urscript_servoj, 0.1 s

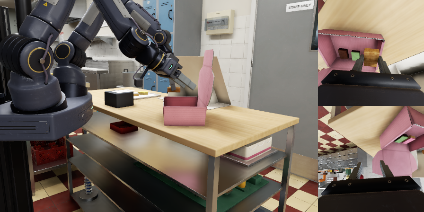R joints -55 47 -66 124 -48 -40 48, 536 -130 1011, 77 27 -58, -33 94 0, 53. L joints -15 34 -9 100 -26 38 21, 523 165 966, 23 -2 -97, 7 100 0, 41. Torso joints 550. Base. Camera 400 -917 1103, 5 98 -20, 100 -5 1
servoj([-0.9658, 0.8172, -1.1441, 2.1682, -0.8352, -0.6920, 0.8309]) # right
rq_move(132) # right
servoj([-0.2578, 0.5921, -0.1516, 1.7450, -0.4529, 0.6595, 0.3669]) # left
rq_move(159) # left
set_torso([0.550])
set_base([0.000, 0.000, 0.0000])

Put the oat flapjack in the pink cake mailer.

servoj([-0.9646, 0.8166, -1.1437, 2.1681, -0.8363, -0.6932, 0.8311]) # right
servoj([-0.4075, 0.6738, -0.1584, 1.7007, -0.4562, 0.6801, 0.5203]) # left
rq_move(166) # left
